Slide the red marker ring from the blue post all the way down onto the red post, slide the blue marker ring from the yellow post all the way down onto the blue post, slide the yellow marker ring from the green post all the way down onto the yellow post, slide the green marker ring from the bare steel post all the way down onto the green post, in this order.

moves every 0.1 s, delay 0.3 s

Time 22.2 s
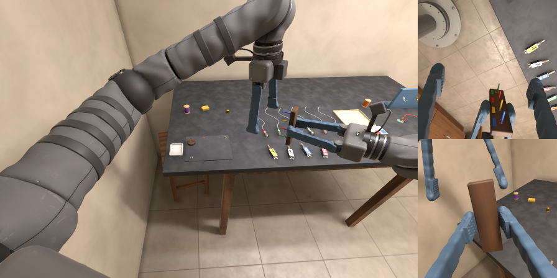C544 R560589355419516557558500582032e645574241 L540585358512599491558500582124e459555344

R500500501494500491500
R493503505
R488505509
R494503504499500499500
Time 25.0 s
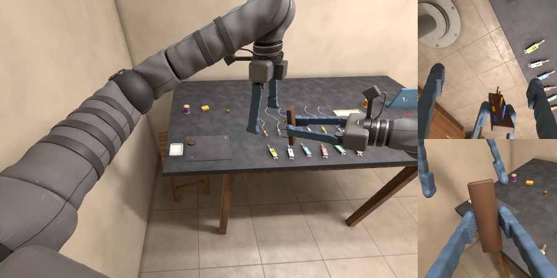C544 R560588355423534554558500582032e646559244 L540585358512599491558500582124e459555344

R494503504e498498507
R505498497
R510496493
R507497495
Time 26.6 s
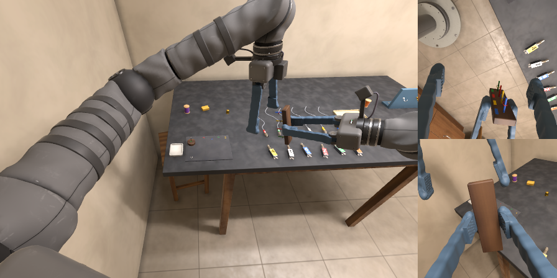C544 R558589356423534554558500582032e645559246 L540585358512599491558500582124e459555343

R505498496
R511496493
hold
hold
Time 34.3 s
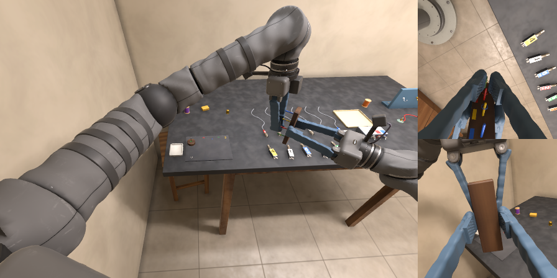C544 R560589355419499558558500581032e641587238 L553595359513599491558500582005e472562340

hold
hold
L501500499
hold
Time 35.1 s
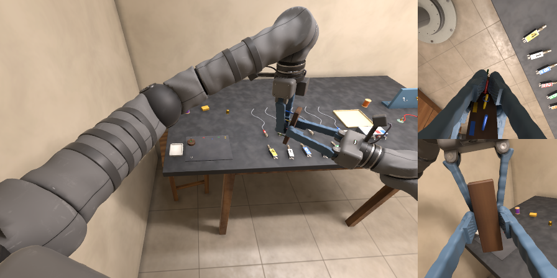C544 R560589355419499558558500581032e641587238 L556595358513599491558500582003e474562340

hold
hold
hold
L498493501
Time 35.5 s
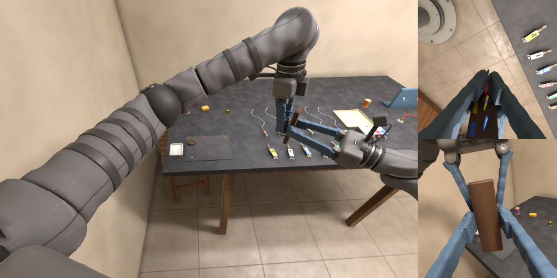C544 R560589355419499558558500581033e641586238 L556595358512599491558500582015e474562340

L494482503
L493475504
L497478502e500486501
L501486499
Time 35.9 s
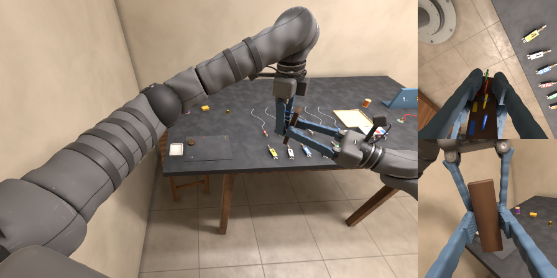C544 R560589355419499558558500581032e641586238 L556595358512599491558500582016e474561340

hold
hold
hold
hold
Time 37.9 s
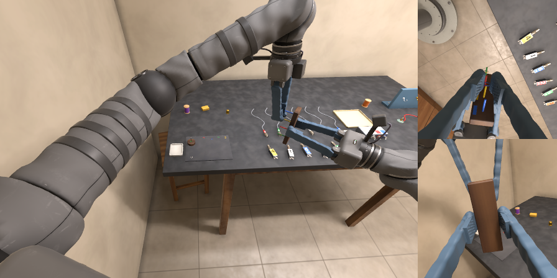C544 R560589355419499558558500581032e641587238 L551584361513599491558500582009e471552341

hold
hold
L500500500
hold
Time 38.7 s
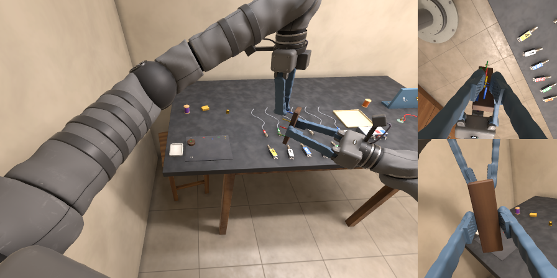C544 R560589355419499558558500581032e641587238 L552580360513599491558500582009e472550341

L506500496
L506501496
L505501497500500500508
hold
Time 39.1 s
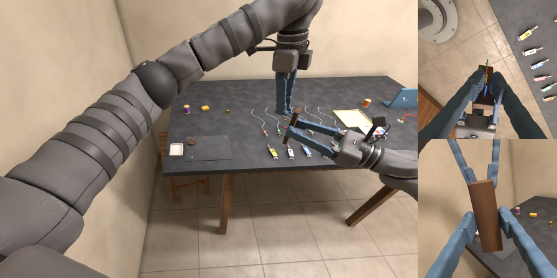C544 R560589355419499558558500581032e641587238 L553580359513599491558500582009e473549340

hold
hold
hold
hold
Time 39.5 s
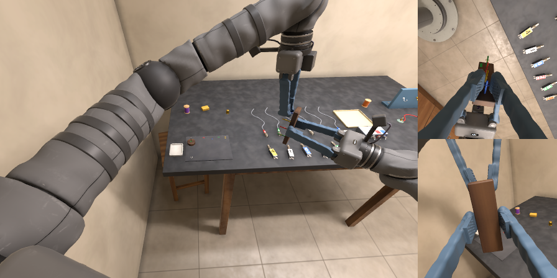C544 R560589355419499558558500581032e641587238 L555580358512599491558500582009e474549340

hold
hold
hold
hold
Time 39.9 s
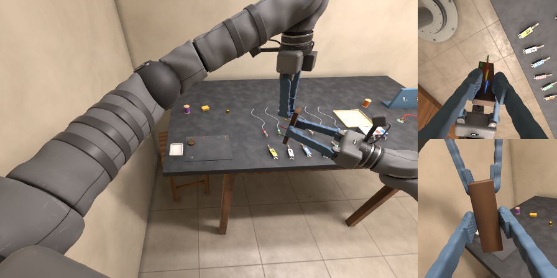C544 R560589355419499558558500581032e641587238 L555580358513599491558500582017e474549340

hold
hold
hold
hold
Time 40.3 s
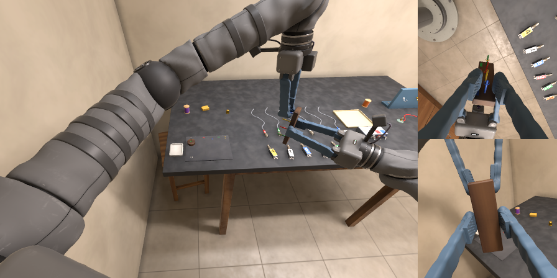C544 R560589355419499558558500581032e641587238 L555580358513599491558500582017e474549340

hold
hold
L496518502
L494536504e492533502
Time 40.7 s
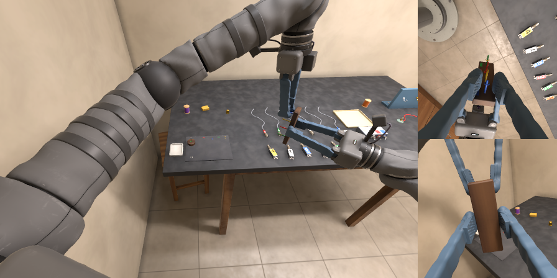C544 R560589355419499558558500581032e641587238 L555580358513599491558500582017e474549340

L495553503
L500556500
L504546497
L506531495
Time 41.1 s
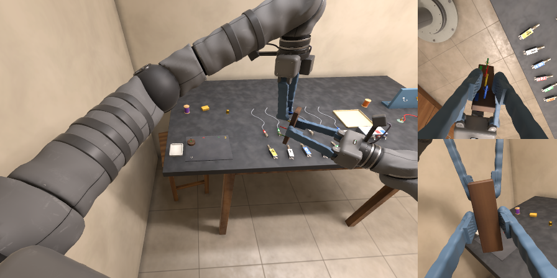C544 R560589355419499558558500581032e641587238 L554586359513599491558500582017e473557340

L505516496
hold
hold
hold
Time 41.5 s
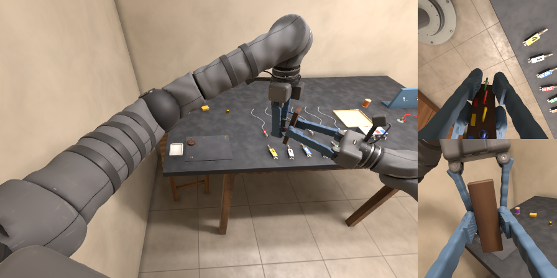C544 R560589355419499558558500581032e641587238 L555600358513599491558500582017e473566339

hold
hold
hold
hold
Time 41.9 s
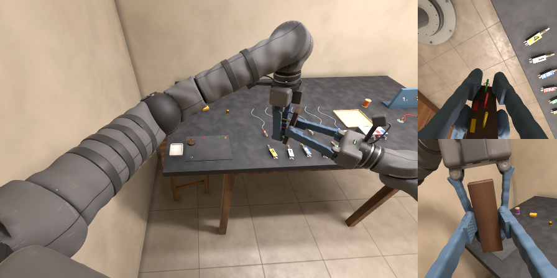C544 R560589355419499558558500581032e641587238 L555602358513599491558500582017e473567339

hold
hold
hold
hold
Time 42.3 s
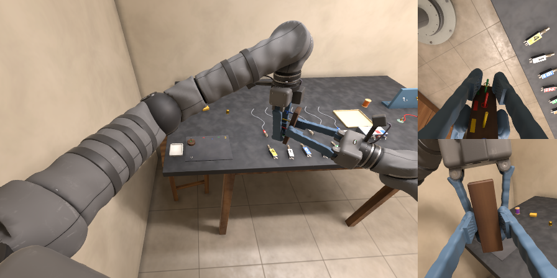C544 R560589355419499558558500581032e641587238 L555602358513599491558500582017e473567339

hold
hold
hold
hold
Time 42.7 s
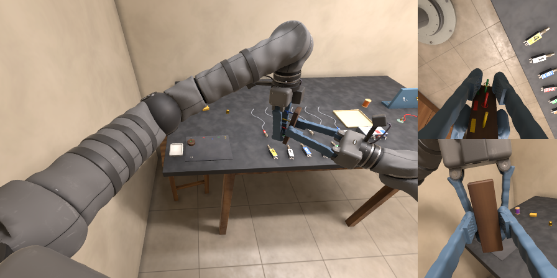C544 R560589355419499558558500581032e641587238 L555601358513599491558500582017e473567339

hold
L500501500500503500500
L500501501500507500500
L500501501500509500500
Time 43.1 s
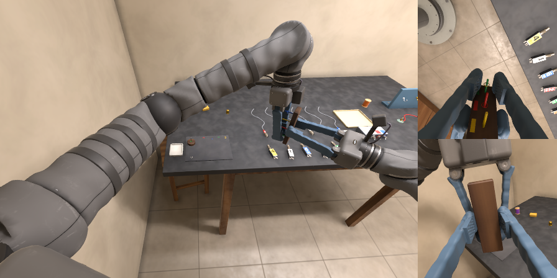C544 R560589355419499558558500581032e641587238 L555601358513599491558500582017e473567339

L500500500500508500500
L501500500500505500500
L500500500500503500500
L500500500
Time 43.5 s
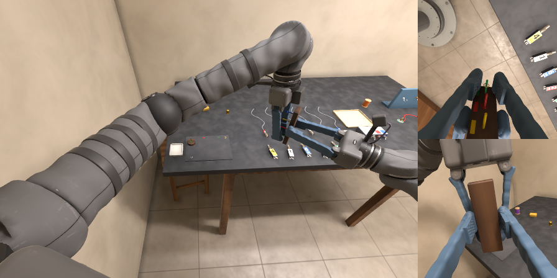C544 R560589355419499558558500581032e641587238 L555602358512599490563500578017e474567339

hold
hold
L500500500500500500492
hold
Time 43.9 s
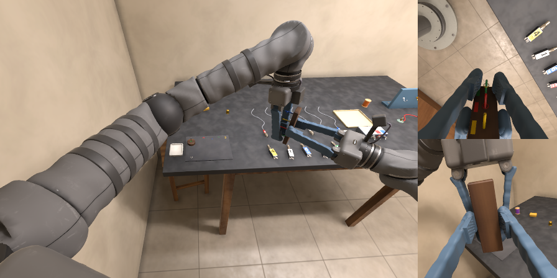C544 R560589355419499558558500581032e641587238 L555602358512599490566500575017e474567339

hold
hold
hold
hold
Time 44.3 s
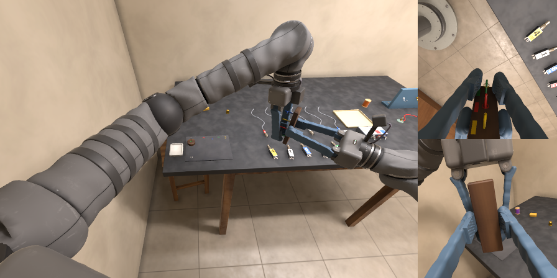C544 R560589355419499558558500581032e641587238 L555602358512599490566500575017e474567339

hold
hold
hold
hold
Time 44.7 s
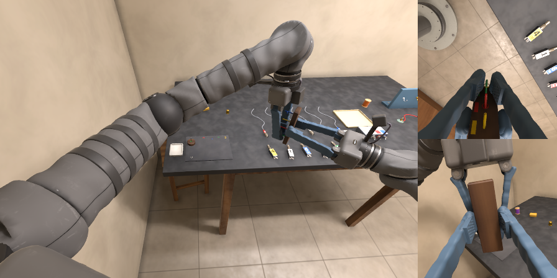C544 R560589355419499558558500581032e641587238 L555602358512599490566500575009e474567339

hold
hold
hold
hold
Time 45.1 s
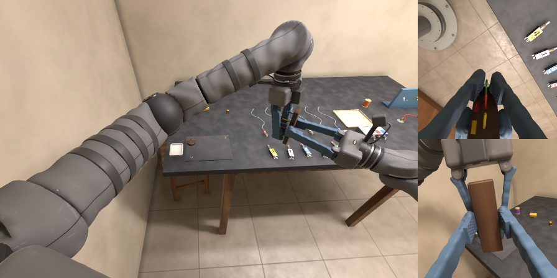C544 R560589355419499558558500581032e641587238 L555602358512599490566500575009e474567339

hold
hold
hold
hold
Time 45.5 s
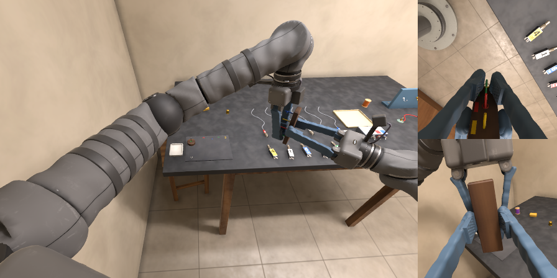C544 R560589355419499558558500581032e641587238 L555602358512599490566500575009e474567339

L498499501500497500500
L495499503500494500500
L490499506500492500500
R500500500501500501500 L486498510500491500500e486502504
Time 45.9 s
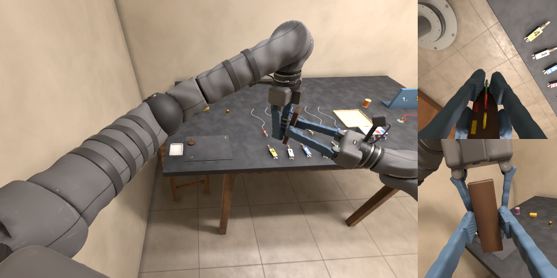C544 R560589355419499558558500581032e641587238 L555602358512599490566500575009e474567339

R500500500503500503500 L483495512502494502500
R500500500505500507500 L484490512503496505500
R500500500508500512500 L486482510506499508500
R500500500510501516500 L490476507507500511500
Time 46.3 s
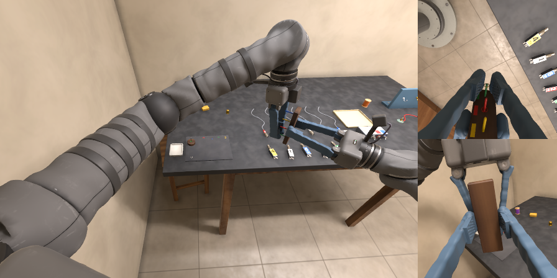C544 R560589355419498558558500581032e641588238 L552601360512599491559500581009e470567340

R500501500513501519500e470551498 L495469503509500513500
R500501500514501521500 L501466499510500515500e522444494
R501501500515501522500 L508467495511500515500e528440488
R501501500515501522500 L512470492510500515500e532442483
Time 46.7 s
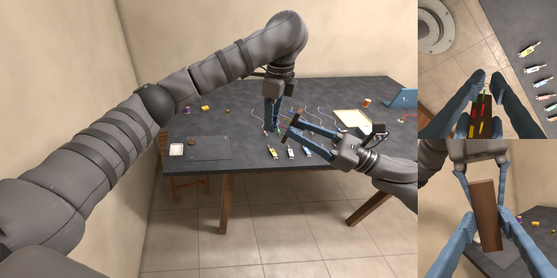C544 R559589355420484557558501581032e635600237 L548596363504600497558500582009e471557341

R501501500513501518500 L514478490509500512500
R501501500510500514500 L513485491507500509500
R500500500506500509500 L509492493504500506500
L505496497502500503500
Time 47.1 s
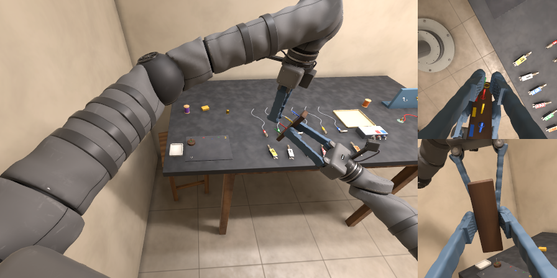C544 R560589355427457553558501581032e622615239 L550586361487599508558500582009e481539336

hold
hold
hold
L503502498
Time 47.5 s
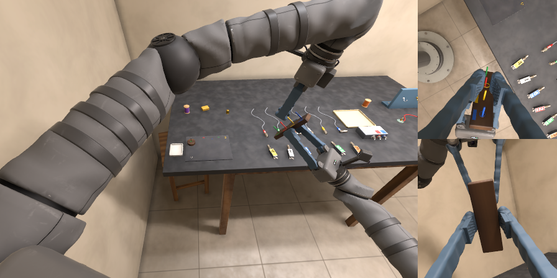C544 R560589355432446549558501581032e617619240 L553583359481597513558500582009e486536334

L505504496
L507505495
L507505495
L507506495
L508507494500500500508
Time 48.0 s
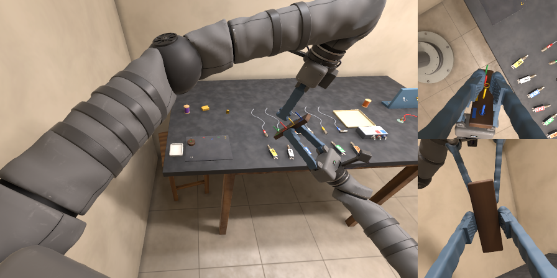C544 R560589355432446549558501581032e617619240 L554583359481597513558500582009e487536333

hold
hold
hold
hold
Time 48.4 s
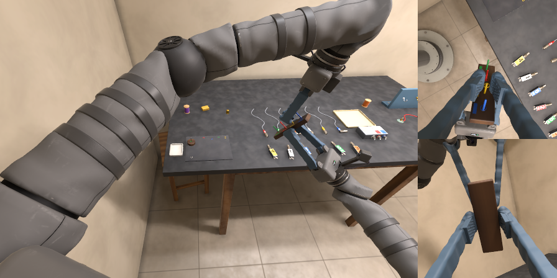C544 R560589355432446549558501581032e617619240 L557585357481597513558500582009e489537332

hold
hold
hold
L493495505
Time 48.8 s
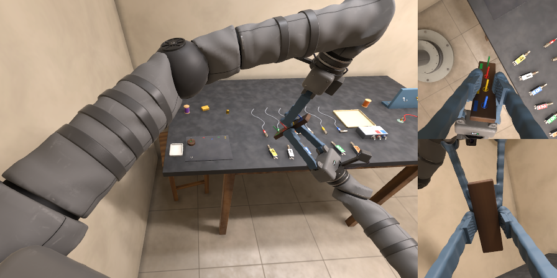C544 R560589355432446549558501581032e617619240 L557586357481597513558500582017e489537332

L484490512500500500525
L470489522
R500500502 L458493529501501501500e463490514
R502500507500498500500 L447503536504502504500
R504500515500496500500 L440512540507504507500
R507500526500493500500 L437522541509505510500
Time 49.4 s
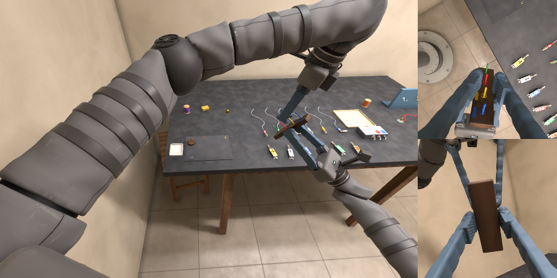C544 R560589355432446549558501581032e617619240 L553583360481597514558500582017e485536334

R509500534500491499500 L437529541511507512500e454513514
R509499534500491499500 L438534539513508513500e457518512
R508499528500493499500 L440538538515508514500e459525511
R505500518499495500500 L441543536516509515500e461534509
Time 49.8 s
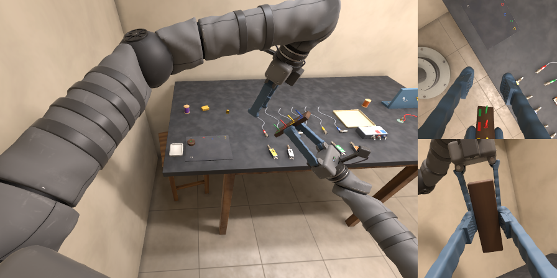C544 R561589360430446546554501584032e616616249 L533587373475594522561498579042e467538341

R503500509499498500500 L443546535517509516500e463540507
L445549533517510517500e465545504
L447551531518510517500e467549501
L450553530518510517500
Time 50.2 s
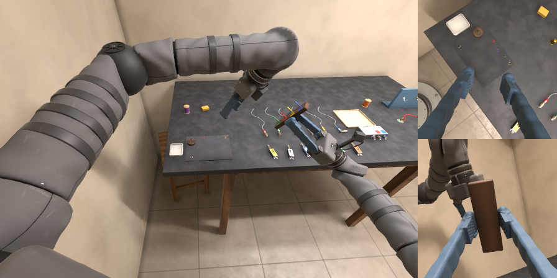C544 R564589368426446540547501588032e613611260 L513600386464585539569496572042e454547344

L452556528518510517500
L456558526517510517500
L460560523516509515500
L470555517513507512500e487541490
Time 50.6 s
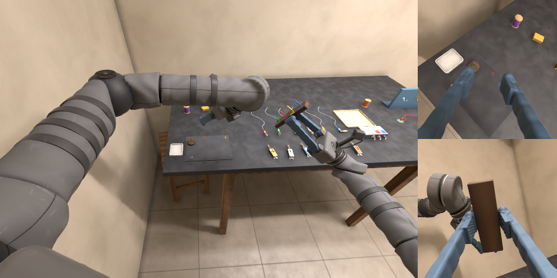C544 R564589369426446540547501588032e613611260 L498614395456570556576496565042e445559344

L480546511509505508500e493533492
L490530506
L496515503502502502500
hold
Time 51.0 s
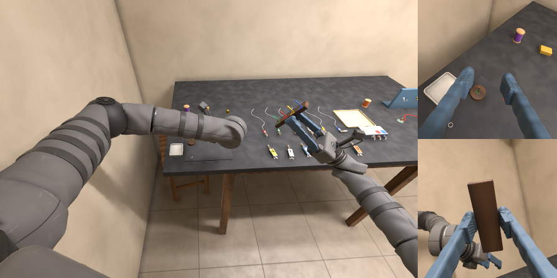C544 R564589369426446540547501588032e613611260 L485632403451550571582499557042e439574342

hold
hold
L499509499
L499518499
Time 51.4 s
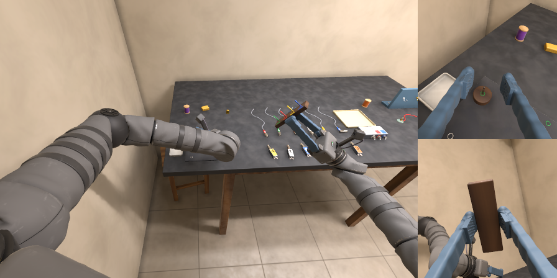C544 R564589369426446540547501588032e613611260 L482640404451545575584500554042e438579340

L498526499
L499528501
L499526501
L499521503
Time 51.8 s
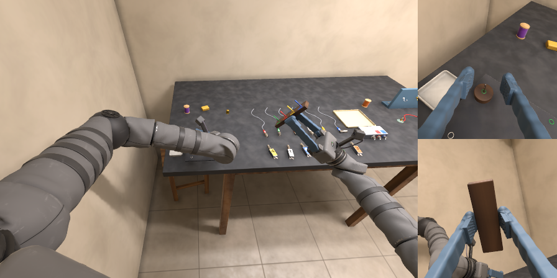C544 R564589369426446540547501588032e613611260 L482643404451545575584500554042e438580340

L496514505
L495507507
L496502506
hold
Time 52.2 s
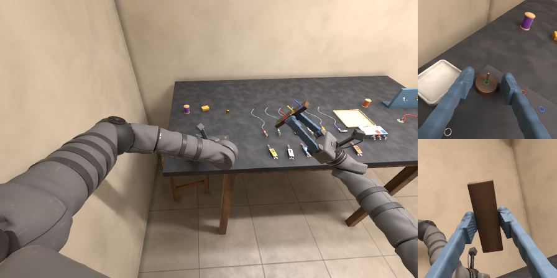C544 R564589369426446540547501588032e613611260 L482651405451545575584501554042e441584339

hold
L500500501500500499483
hold
hold
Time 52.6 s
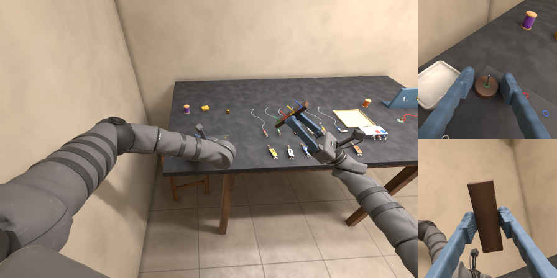C544 R564589369426446540547501588032e613611260 L481652406451545575584500554042e440584339

hold
hold
hold
hold
hold
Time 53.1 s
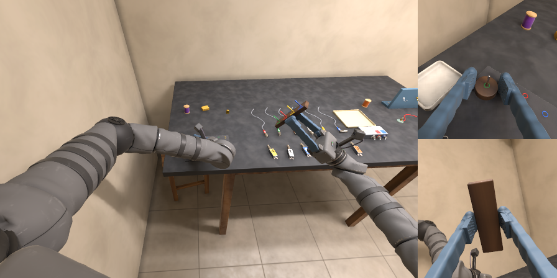C544 R564589369426446540547501588032e613611260 L481652407452546575584500554033e440584339

L501488499500501501500
L504474498500502503500
L511454496501506509500e499481506
L520441493501510515500e505477507
L529437491502514522500e512477507
L534440489503517527500e516480506
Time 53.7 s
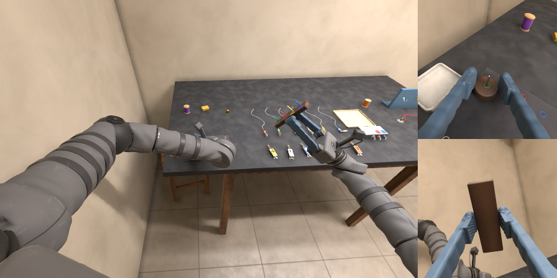C544 R564589369426446540547501588032e613611260 L481648406452545575585501553033e439581340

L537447488503519530500e519483505
L538453487503520531500e518483504
L538458487503520530500e518481504
L538462487503520530500
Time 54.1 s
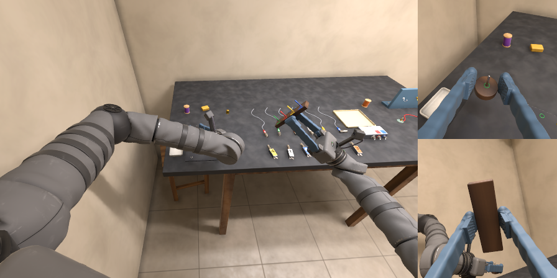C544 R564589369426446540547501588032e613611260 L490628403456533584590521539033e443574342

L539464487503520530500
L539466486503520530500
L540468486503521530500
L540470486503521530500
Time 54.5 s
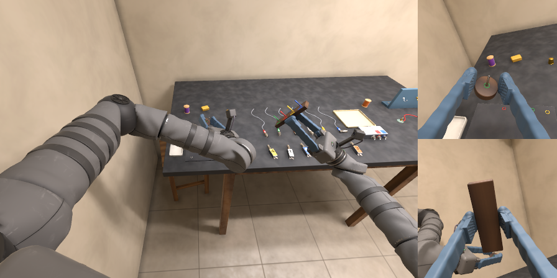C544 R564589369426446540547501588032e613611260 L502615399468517593584550520033e448568343

L541472485502521530500e521457501
L542474484502520530500e523453498
L543475484502520530500e522454497
L544476483502520530500e517461496
